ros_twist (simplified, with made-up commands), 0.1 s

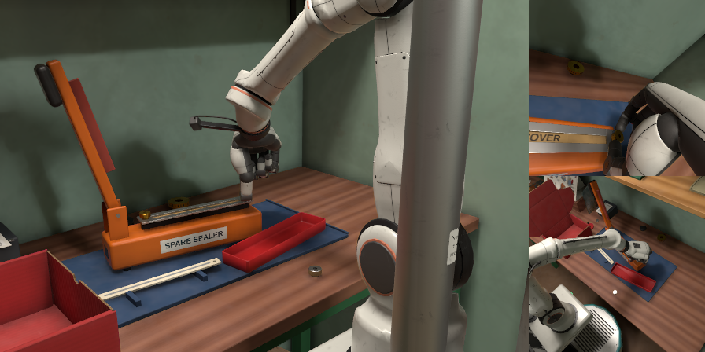R 595 -122 102, 3 -2 -100, 79 -61 3, 6, tips 25 47 154, 26 86 155, 9 62 91, -14 59 81, -31 59 73. Camera -309 541 507, 75 -59 -30, -62 -78 -1

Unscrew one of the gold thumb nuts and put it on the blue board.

twist: {linear: {x: 0.000, y: 0.000, z: 0.000}, angular: {x: 0.00, y: 0.00, z: 0.00}}
gripper: {position: 0.000}
thumb: {thumb_x: 0.000, thumb_y: 0.000, thumb_z: 0.000}
index: {index_x: 0.000, index_y: 0.000, index_z: 0.000}
middle: {middle_x: 0.000, middle_y: 0.000, middle_z: 0.000}
ring: {ring_x: 0.000, ring_y: 0.000, ring_z: 0.000}
little: {little_x: 0.000, little_y: 0.000, little_z: 0.000}
